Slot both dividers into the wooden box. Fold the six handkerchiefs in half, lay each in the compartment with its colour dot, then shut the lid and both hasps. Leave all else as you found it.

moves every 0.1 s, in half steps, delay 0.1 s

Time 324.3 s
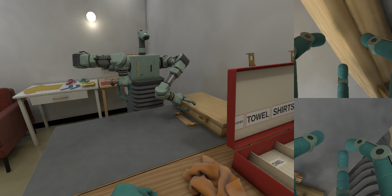C521 R462577454500600500465500594026t500461647i511506647m489506647e394517471 L572597465587548513455587482055t500536647i531482647m469482647e561524496

L498466485485498516500t500495500i495503500m505503500
L500470479485498516500t500494500i495503500m505503500
L504476474486500517500t500494500i495503500m505503500
L507480469487498515500t500495500i495503500m505503500
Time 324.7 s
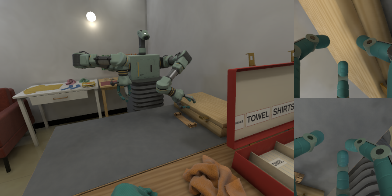C521 R462577454500600500465500594026t500461647i511506647m489506647e394517471 L571592462583555510448582475043t500530647i526485647m474485647e565520498

L512482466487498515500t500494500i495503500m505503500
L514486462487498515500t500494500i495503500m505503500
L514488460487500515500t500494500i495503500m505503500
L517490459487500515500t500494500i495503500m505503500
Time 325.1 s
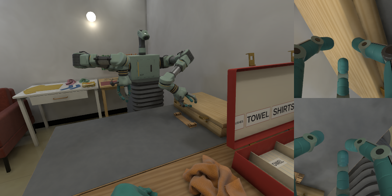C521 R462577454500600500465500594026t500461647i511506647m489506647e394517471 L572590456577563506441575469029t500522647i520489647m480489647e569519499

L515490459486500512500t500494500i495503500m505503500
L514492460486500512500t500494500i495503500m505503500
L514496460488500513500t500494500i494503500m505503500e511524499
L516498463490500512500t500494500i494503500m505503500
